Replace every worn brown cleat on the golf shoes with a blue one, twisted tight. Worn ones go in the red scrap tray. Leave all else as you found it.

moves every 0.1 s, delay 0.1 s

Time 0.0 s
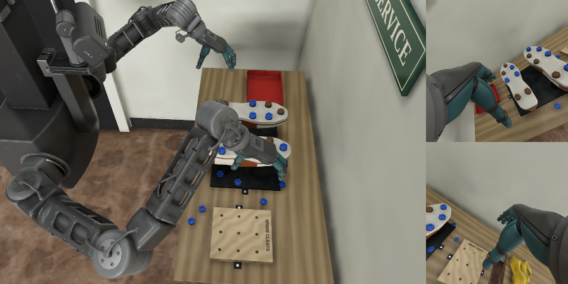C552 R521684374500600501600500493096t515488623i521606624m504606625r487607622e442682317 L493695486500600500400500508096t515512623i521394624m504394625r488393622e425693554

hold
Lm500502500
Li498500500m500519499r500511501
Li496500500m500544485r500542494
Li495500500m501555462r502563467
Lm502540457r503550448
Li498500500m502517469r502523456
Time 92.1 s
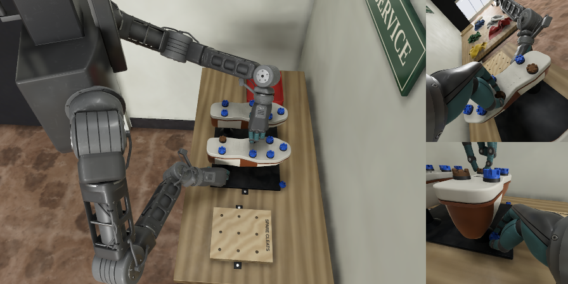C552 R496770424519583552598487484009t517529624i517563625m507543568r490541561e434707320 L526733436500600500519500598009t515471624i517438625m506456568r490460560e458688507

Rt500520493i502480493m500500497r500501497 L500500500500478500500m500500497r500499497
Rt500520494i502481493m500500497 L500500500500476500500
Rt500516495i501484495m500500497r500501498 L501500500500475500500t506479494m500500497r500499498
Rt499511497i500489497m500501498r500501498 L501500501500473499500
Rt499513496i501487496 L502500501500468499500t509479493m500499498r500499499
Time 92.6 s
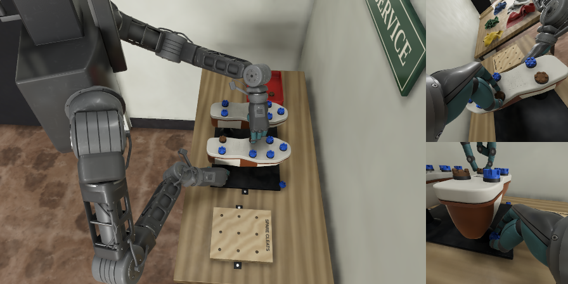C552 R496770424519583552598487484009t516530624i515564625m507544564r490542557e434707320 L526733436499600500481500598009t511472624i518438626m506456564r490458557e451693513

Rt500515496i503484495m500501499r500501499 L501500501500462500500
R500498499t500517495i503482494 L502500501501455500500t511479493
R499495496t500520494i503480493 L501500501501449500500
R501491493499499500500t501518495i503482494 L501500501501445500500
R504490488499495500500t500512497i502488497 L500500500500442499500
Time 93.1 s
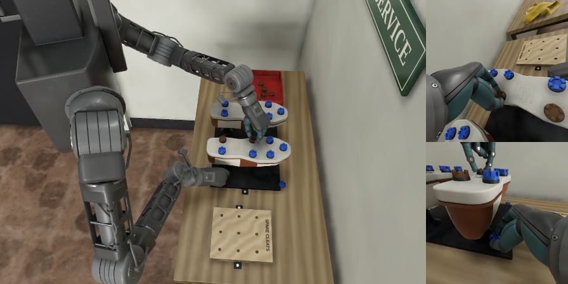C552 R496768423519584552598487484009t515530624i515564625m507545563r490543555e434706318 L526732437500600500420499560010t518472624i517438626m506455563r490457556e442701512

R511489483498491500500t500509497i502490497 L500500500500443499500
R518489477497486501500i501490497 L500500499501448499500t501479493r500499500
R524486477497482501500e539464469 L500500499501458500500
R527484477496479501500t500512497i501489497e544457470 L500499499501469500500
R527483478495477501500e545453474 L500496499501480500500
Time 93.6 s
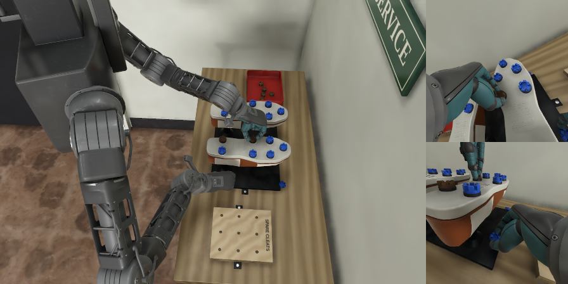C552 R503763413507586551599488506010t515529624i515564625m507545562r490543555e449692305 L526732437500600499402500478010t519472624i517438625m506455563r490457556e440708495

R526482481495476501500t501514496i502487496 L501492499
R525481483495476501500t501511497i502489497 L502489504500498501500t499479493
R522481488495478500500t501514497i502487496 L503488513
R519482491495479500500t501516496i502485495e528465496 L504488521
R515483494496481500500t501514496i502487496e523472500 L506490527
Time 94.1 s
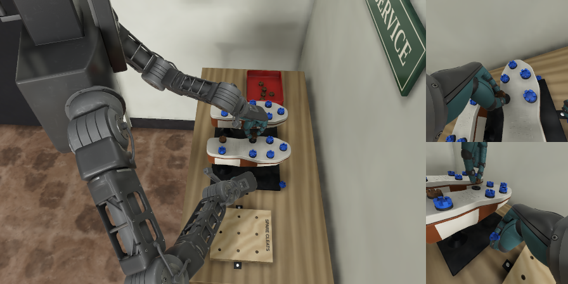C552 R515753404489590542589490545010t515529624i515564625m507545562r490543555e468670298 L527727440500600500406500466010t518471624i517438625m506455563r490456556e441707495

R514483496497483500500t501511497i502489497e521475502 L508492530
R513484498497484500500t501510497i502490497e519479503 L508495533
R513483499497483500500 L509496537
R512482501497481499500 L510496542e498493528
R513479503497480498500 L512496546e498490531
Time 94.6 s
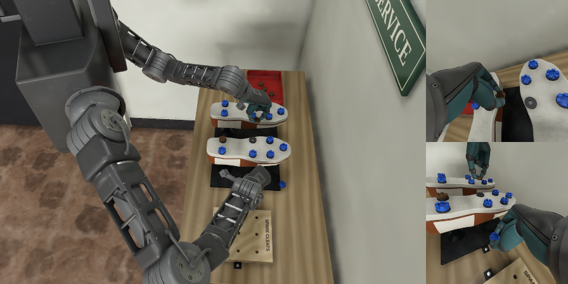C552 R523745401479592532572493569010t515529624i516564625m507545562r490543555e477660300 L531724457500600500406500466010t518471624i517438625m506455563r490456556e440705505

R513477507496478498500 L513499553e495490532
R514473511496475497500 L514502560500499500500e492492530
R512472515497473497500 L515505564e490491529
R511472518497473496500 L516507565e491491527
R509474521497474496500 L516511564
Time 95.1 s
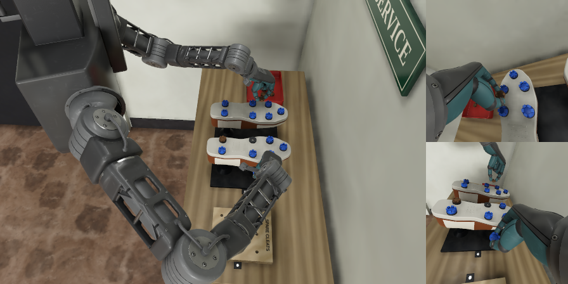C552 R529733406474595516538495592010t515529624i516564625m507545562r490543555e486660307 L538725485500600500406500466010t518471624i517438625m506455563r490456556e437700520

R507476524497474495500 L516514563
R504478527498475495500 L515517563
R502480530498475495500 L515520562
R500484533498475495500 L514525560
R498487535498476495500e524499540 L514530557
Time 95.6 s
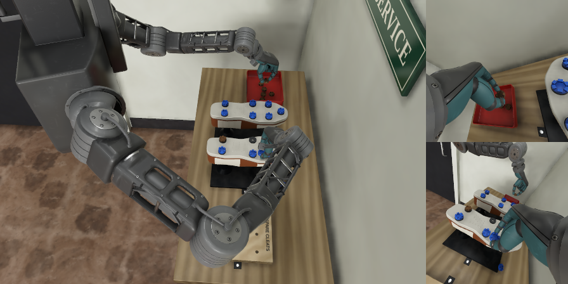C552 R532721419479598501494497600010t515529624i516564625m507545562r490543555e498661323 L546733517499600500406499466010t518471624i517438625m506455563r490456556e435696528

R496492537499477495500e522499542 L513535554500499499500t499479494
R495496538500478496500e519500543 L512539550
R494502534500482497500 L509539541
R494506528500486497500t502512497 L507536530
R495510519501490497500t502511498i501491498 L504529517
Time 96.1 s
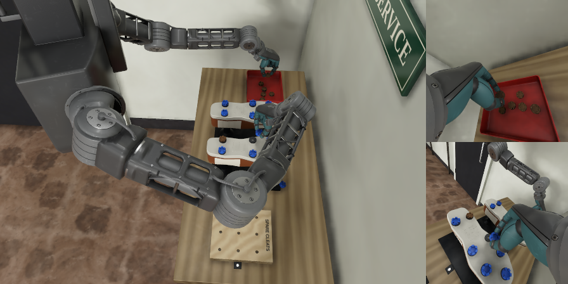C552 R530719436487599494459500591010t515529624i516564625m507545562r490543555e506662343 L552751542500600500406500465010t516472624i517438625m506455563r490456556e440692528

R496512512501493498500 L502521507
R498509505500496499500 L501511502
R500505502t500509497i501489497 L501505500
L501501500
hold
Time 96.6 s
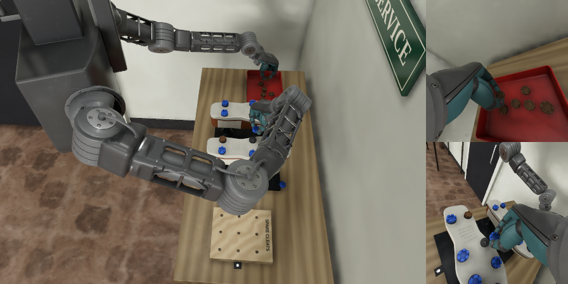C552 R529723441490599493450501587010t516529624i515564626m507545562r490543555e507664347 L553759545500600500406500465010t515472624i517438625m506455563r490456556e442692526

hold
R498506498503500502500 L500506500
R497513496505500504500 L500512500t502479493
R496519493507500506500 L500517499
R497519494507500506500 L499518500
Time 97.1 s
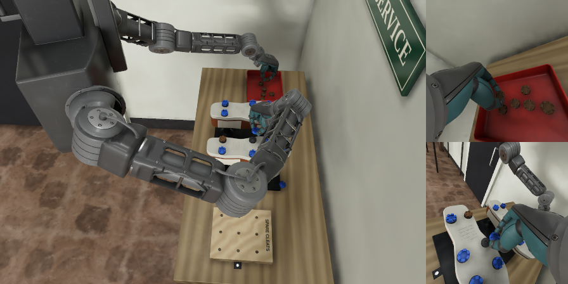C552 R528726440487599497450496587010t516529624i515564626m507545562r490543555e505668345 L553762545500600500406500465010t516472624i517438625m506455563r490456556e443692524

R498517496 L500516500
R499513499 L500513500
R500509500 L500508500
R501506500 L500505501t502484495i501516494
R500504500 L500503500t500494499i500506499
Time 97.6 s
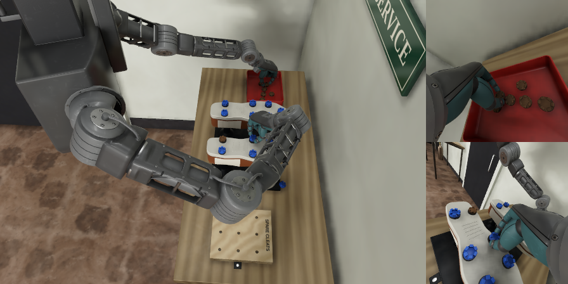C552 R527733439482598502451489586010t516529624i515564625m507545562r490543555e503671345 L553768545500600500406500465010t516472624i517438625m506455563r490456556e446692522

R500503500500502500500t499511498i502489497 Lt500501500i501499500
R500503499500515500500t499512497i502486496e496498483 Lt499503500i501497500
R500503499500530500500t499515496i502484495 L499499500t500505500i501496500
R499503498500537500500t499517495i502483494 Lt500506500i499493500m500501505r500502504
R499503499500538500500t499519494i503481493 L500499500t500505500m500502507r500503506
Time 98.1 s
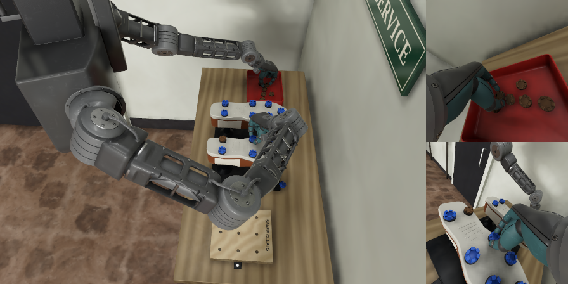C552 R527734439483598506474489596009t516529624i515564625m507545562r490543555e501670335 L553769545500600500406500465017t515476625i517433626m506455563r490457556e445692522

R500503499500537500500t500521494i504478492e492489472 Lt500501500i499497500m500501509r500503507
R499503499500536500500i504479492e491493477 L501498500t500501500i499498500m500500506r500501505
R499503499500535499500e486507481 L500497500t499500500m500499504r500500504
R498503499501534499500t500521493e481521486 L500495501
R498503500501534499500 L499496501
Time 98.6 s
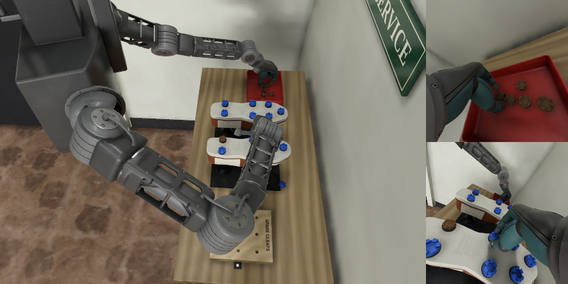C552 R527734438490599514534490594009t516529624i517563625m507545562r490543555e495671324 L554768545500600500406500465022t515479625i515428626m506457573r490460565e445692522

R499503500501537500500 L499493501m500500501
R499503500500541500500 L500490500t501500500
R499503500501544499500t503521493 L500486501
R500503500501544499500 L500483501
R500502500501543499500 L500481500
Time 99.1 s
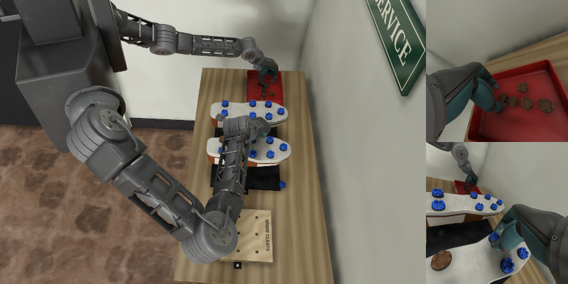C552 R526734439501598518584490553009t512530624i517563625m507545562r490543555e487686328 L553763545500600500406500465022t515479625i515428626m507457574r490460566e443692524

R500502500500539499500t507521493 L501483500
R500503500500535499500e495524533 L501488501
R501503499500530499500t511521493 L500494500
R500503500500526499500
R501502500499518499500t513521494
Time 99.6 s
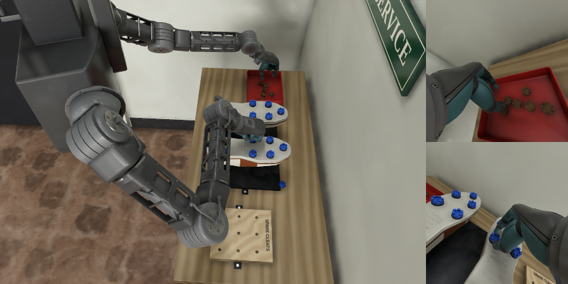C552 R526734439511598515599489498008t509530623i517562625m507545562r490543555e484697342 L553757545500600500406500465022t515479625i515428626m507457574r490460566e441692526

R501502500
R501502499500503500500t515522494
L501500499
Rt517522493
Rt510513497i500488496 L500497498500501500500
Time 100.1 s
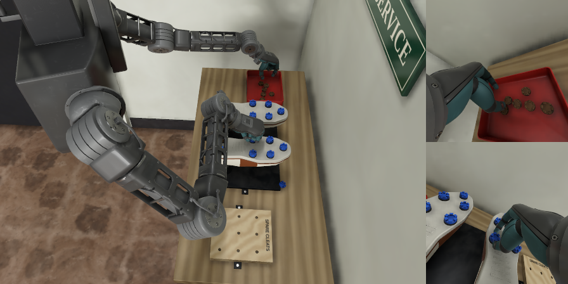C552 R526734439512598513599489487008t509530623i518562625m507545562r490543555e484698345 L553757545500600500406500465022t515479625i515428626m507457574r490460566e442692526

Rt502502500i500498500 L497490493500504500500e493499508
R501501499t499498500i500502500 L493481487500509500500
Rt500497500i501504500 L489472478500514500500
R500499500t500501500i500500499 L485467468500520500500
R500494500t500499500i500502500 L482463460499526500500
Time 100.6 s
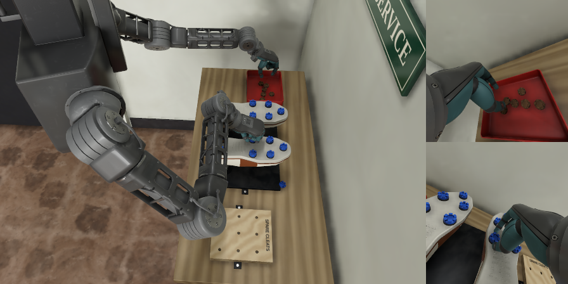C552 R526734439512598513598489486013t508527624i518565625m507545562r490543555e484698345 L550749538500600501402500479022t515479625i515428626m507457574r490460566e434693532

R501487498500499500500t502494500i499506500m500499504r500499503 L479464457499530501500
R503479492499496500500t505493500i498507500m500498507r500497506 L478466456499533501500
R506476480498493499500t505496500i498505500m500498507r500497507e507484476 L478470454499534501500
R510480462497489499500m500500506r500499506e503476455 L478474452499535500500
R513490448497484499500t502500500i499501500m500501505r500500504e494468436 L478476452499536500500
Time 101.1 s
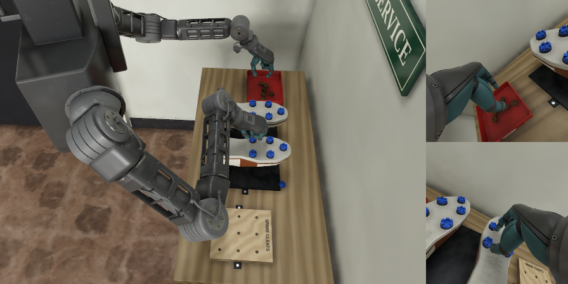C552 R527726434512598512599488493021t513521624i516571625m507543570r490540562e486692336 L539732517500600500405500532022t515479625i515428626m507457574r490460566e428690539

R515500438496480499500r500500503e483460426 L478479452499537501500
R516510436495477499500r500500502e476453427 L478481452500537501500
R516519437495476499500e472451436 L478484451499537500500
R516528441496476498500e473455450 L477487451499537500500
R514538446497477498500 L476489450499538501500
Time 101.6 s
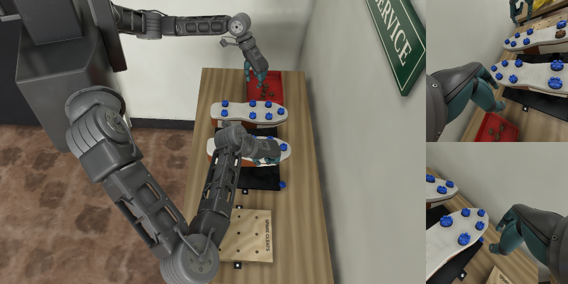C552 R535730403510599509595487530022t514521624i515572625m507544574r490540566e475671303 L528722493501600500442500582022t515479625i515428626m507457574r490460566e432688538

R512544455497479498500 L477491450500537501500
R508545469498483498500 L477493449500536501500
R505540483499488498500 L476495449500535501500
R502530493500493499500 L474497447499535501500
R501518498500496500500 L474499446499533501500
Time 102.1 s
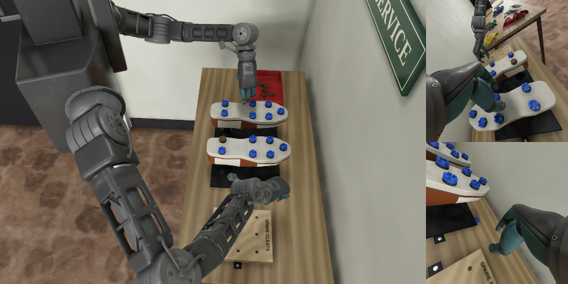C552 R540750385511599508581486557022t514521624i515572625m507544574r490540566e470667298 L515718467500600501502499600022t515479625i515428626m507457574r490460566e442689530

R500508500 L474502445499531500500
R500503500 L475504447500528500500
L478505454500523501500
L483506463500516501500
L488506476500510500500
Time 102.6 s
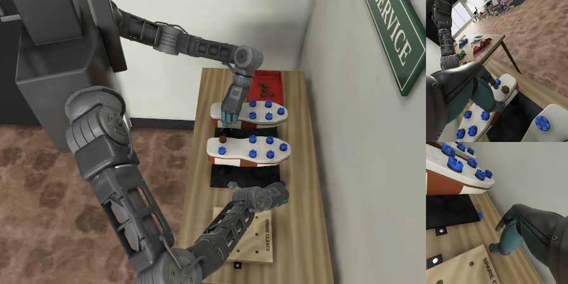C552 R540754385511599509580486558022t514521624i515572625m507544574r490540566e470668299 L503720442500600500549500587022t515479625i515428626m507457574r490460566e452690516

L492505485500506500500
L496504494
hold
L501501500
hold
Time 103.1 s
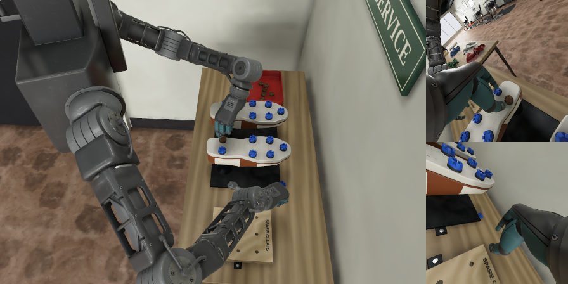C552 R540754385511599509580486558022t514521624i515572625m507544574r490540566e470668299 L500722436500600500555500583022t515479625i515428626m507457574r490460566e452691513

hold
hold
Rt502501501i500503501m500500501
Rt515508501i501517500m499498511r500499504
Rt541527493i505544492m497522543r499502525
Rt550546477i515562476m498572548r494537552
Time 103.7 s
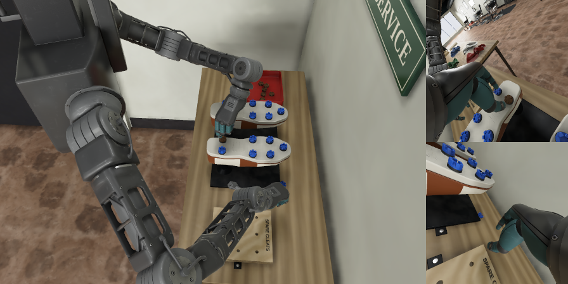C552 R540754385511599509580486558023t533529625i516592625m506543592r490538574e470668299 L500722436500600500555500583022t515479625i515428626m507457574r490460566e452691513

Rt537556463i514548475m500605516r489589537
Rt512544468i512528476m502589480r488603499
Rt502521484i507510488m502541477r492570474
Rt498508493i504508490m501515485r498524481
Rt499502499r500506493
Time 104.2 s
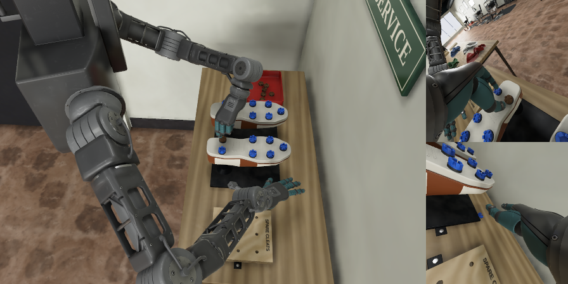C552 R540753385511599509580486558047t570586588i534643597m506654602r477644598e470668299 L500722436500600500555500583022t515479625i515428626m507457574r490460566e452691513

R499503502t498502499
R495508507501501500500
R489516514504501500500
R480526519508502500500 L499500500
R475537523511503501500
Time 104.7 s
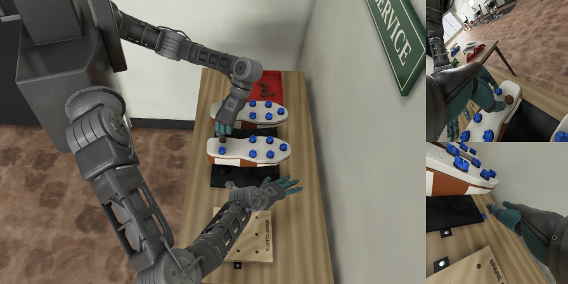C552 R536759390511598514581483557049t569588587i534646593m506657598r477647595e469674301 L500722436500600500555500583022t515479625i515428626m507457574r490460566e452691513

R475548525513504501500
R485548527513503501500
R505536528509502500500
R522519527505501500500
R528506523
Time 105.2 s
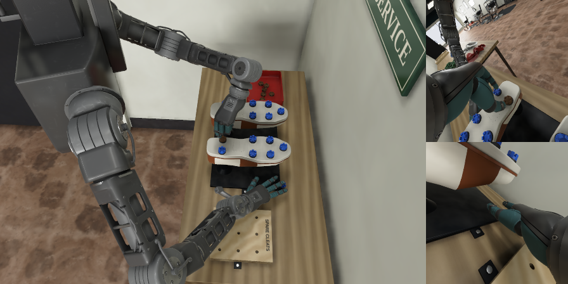C552 R532778404510595530583475549049t569588587i534646593m506657598r477647595e463694313 L500722436500600500555500583022t515479625i515428626m507457574r490460566e452691513

R522502516
R514500510
R509500506
R506499504
R503500502i499491510m500490511r501492509
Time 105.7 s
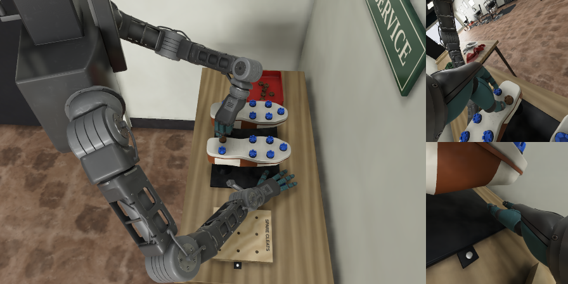C552 R540779409510595530583475549049t569588587i534646593m506657598r477647595e469695318 L500722436500600500555500583022t515479625i515428626m507457574r490460566e452691513

Ri499489512m500488513r501489511
Ri499491509m500489511
Ri499494504m500494506r501494504
Ri499495503m500494505r501495503
Rm500495504r500497501
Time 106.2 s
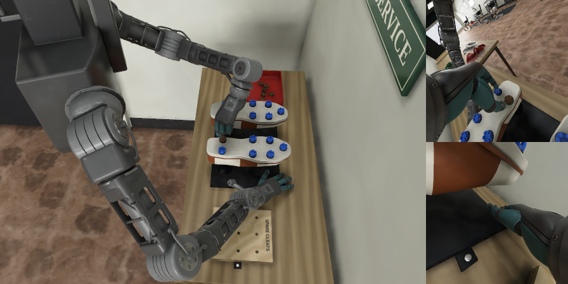C552 R540779410510595530583475549033t569588587i532629611m506643613r480630613e469695318 L500722436500600500555500583022t515479625i515428626m507457574r490460566e452691513

Ri501504496m500496503r499504495
Ri501505495m500497502r499505495
Rr499505495
Ri500504495r500505495
Rr500505495
Rr500504495
Ri501504496r499504496
Ri501508492m500499500r499509492
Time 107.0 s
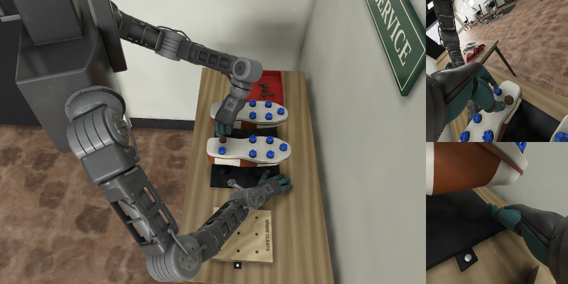C552 R540779410510595530583475549030t569588587i532630611m506637617r479630612e469695318 L500722436500600500555500583022t515479625i515428626m507457574r490460566e452691513

Rt499501500i501507493m500498502r499507493
Rt497503499i501505495m500495503r499504496
Rm500495503
Rt498501499r500498502
Rm500495503
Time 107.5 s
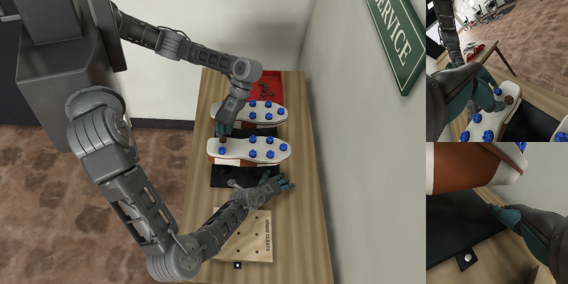C552 R540779410510595530583475549027t566590586i532633608m506632620r478636607e469695318 L500722436500600500555500583022t515479625i515428626m507457574r490460566e452691513

Rt498501500m500495503
Rt496503499m500495503r500499500
Rt496503499m500496502r500499500
Rm500496502r500498501
Rr501496503
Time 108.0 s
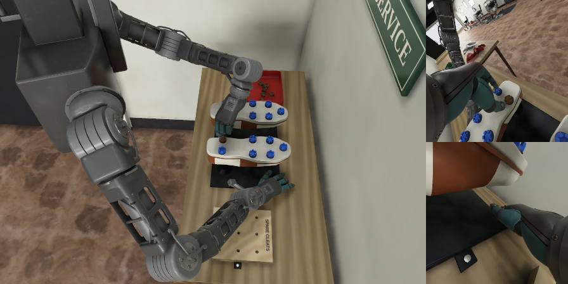C552 R540778410511595530583475549022t562593585i532633608m506628622r478634608e469695318 L500722436500600500555500583022t515479625i515428626m507457574r490460566e452691513

Rt499500499m500496502r501496503
Rr501496503
Rt499500499r500496503
Rt499501500r500496503
Rr500496503
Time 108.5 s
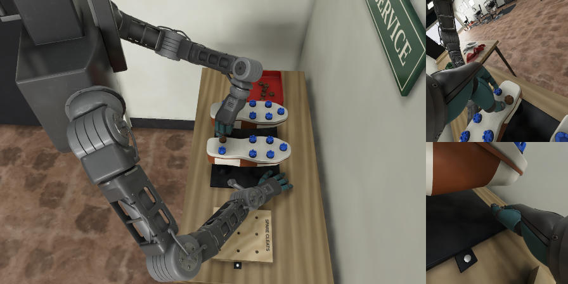C552 R540778410511595530583475549022t560593584i532633608m506628622r479627613e469695318 L500722436500600500555500583022t515479625i515428626m507457574r490460566e452691513

Rr501497502
Rr501497501
Rr500497501
R498501499r500496502
R496501497r500495503e499498497
R494501495e497498495
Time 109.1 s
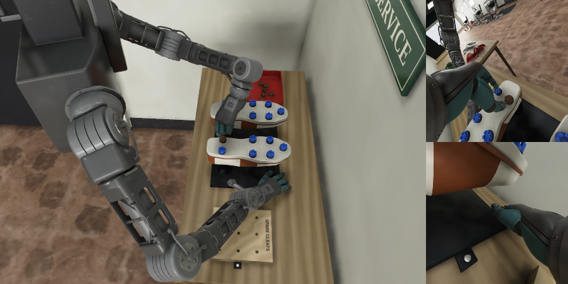C552 R540778409511595530583475549021t560594584i532633608m506628622r480621616e468695318 L500722436500600500555500583022t515479625i515428626m507457574r490460566e452691513

R493501495m500495502e497499495
R493502496m500493503e497499496
Rr500499500e497499498
R496501497t501499500m499495503r500501500
R496498498t503497501i501507492m499508496r499511493
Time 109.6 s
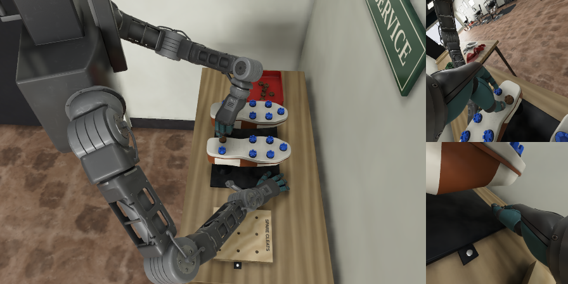C552 R539778408511595530583475549021t560594584i532633608m506629622r480620617e467694317 L500722436500600500555500583022t515479625i515428626m507457574r490460566e452691513

R496494498t507495502i502511488m500522484r498522483
R498490499t507495502i502512486m500525478r498523479
R499489499t506496502i501509489m500519481r498516483
R496492497
R490497492
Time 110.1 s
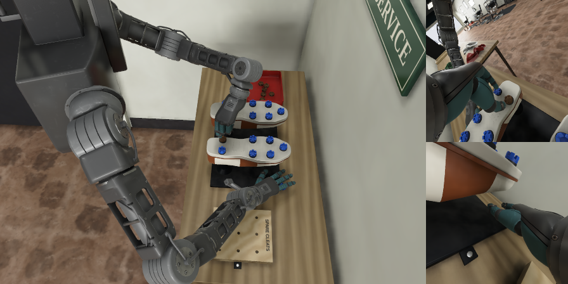C552 R537774407510595530583475549047t568588587i534644597m506657598r477647594e467692314 L500722436500600500555500583022t515479625i515428626m507457574r490460566e452691513

R482500487
R477497481r500501500
R473490473497500499500e483482474
R478479468494499499500e493467469
R492466464489497499500e507453470
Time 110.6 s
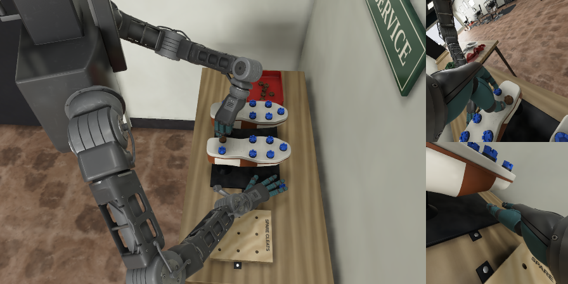C552 R526770396511596527583476550048t569588587i534644596m506657597r477648593e460685303 L500722436500600500555500583022t515479625i515428626m507457574r490460566e452691513

R506460464487496500500
R514464466487496500500
R513475471490497500500
R508484480494498500500
R504491488497499500500
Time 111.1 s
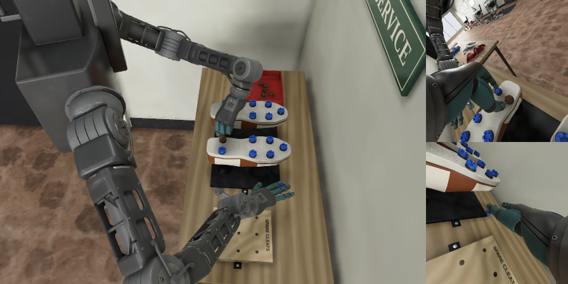C552 R530755380511599509580486558048t569588587i534644596m506657597r477648593e465665294 L500722436500600500555500583022t515479625i515428626m507457574r490460566e452691513

R502494495
R501497498
hold
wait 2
Rt503494504i498499501m500498503r500499501
Rt505469520i492489513m498463526r502483516
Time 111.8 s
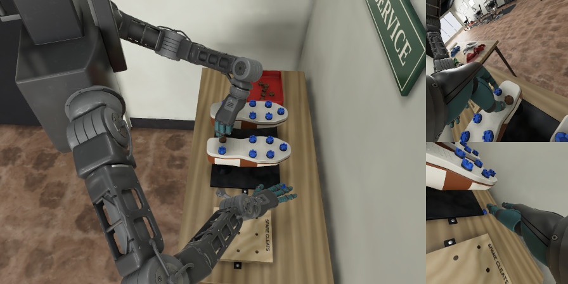C552 R531754379511599509580486559048t569586588i533643597m506657598r477648594e465663294 L500722436500600500555500583022t515479625i515428626m507457574r490460566e452691513

Rt487437535i485474522m498413521r507435527
Rt451414532i487469521m501396479r511402498
Rt448432517i490475513m502428454r510417459
Ri495486506r504459448
Rt487483497m501496486
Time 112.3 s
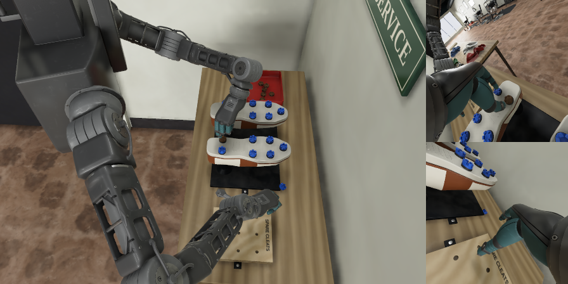C552 R531754379511599509580486559066t524494625i516607623m506544582r489541577e465663294 L500722436500600500555500583022t515479625i515428626m507457574r490460566e452691513

Rt491494498m501499494
Rm500500495r501500497
hold
R503499499t499510501i500492502r500500499
R511498498t500511501i500489501
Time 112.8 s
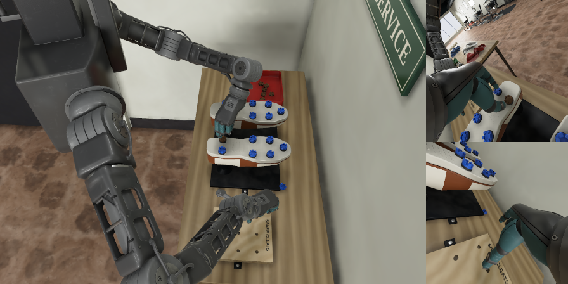C552 R531754379511599509580486559067t515491624i515603624m506543574r490541566e465663294 L500722436500600500555500583022t515479625i515428626m507457574r490460566e452691513

R524497496t500513501i500485501
R537499497t500512500i500488500
R547502500499499501500t500512500i500488500
R551505509500496503500t500512500i500488500
R549506517500492505500t500511500i500488500
